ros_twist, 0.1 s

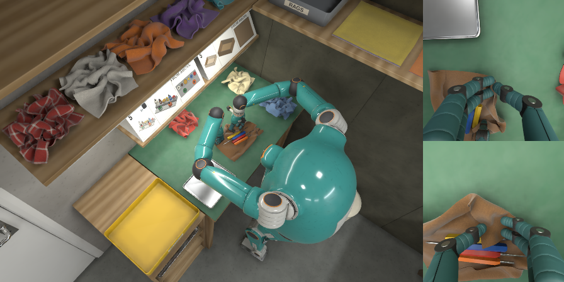R 447 -184 17, -1 0 -100, -14 -99 0, 24, tips 0 -20 144, 12 20 146, -12 20 146. L 481 -32 53, 0 0 -100, 100 -9 0, 0, tips 0 7 143, 12 -6 145, -12 -6 145. Base. Camera 11 637 1422, 30 -41 -86, -79 -61 1

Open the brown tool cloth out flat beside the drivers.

right_twist: {linear: {x: 0.002, y: 0.014, z: -0.003}, angular: {x: 0.00, y: 0.00, z: 0.00}}
right_gripper: {position: 0.018}
right_thumb: {thumb_x: 0.000, thumb_y: 0.000, thumb_z: 0.000}
right_index: {index_x: 0.000, index_y: 0.000, index_z: 0.000}
right_middle: {middle_x: 0.000, middle_y: 0.000, middle_z: 0.000}
left_twist: {linear: {x: 0.000, y: 0.000, z: 0.000}, angular: {x: 0.00, y: 0.00, z: 0.00}}
left_gripper: {position: 0.000}
left_thumb: {thumb_x: 0.000, thumb_y: 0.000, thumb_z: 0.000}
left_index: {index_x: 0.000, index_y: 0.000, index_z: 0.000}
left_middle: {middle_x: 0.000, middle_y: 0.000, middle_z: 0.000}
cmd_vel: {linear: {x: 0.000, y: 0.000}, angular: {z: 0.00}}
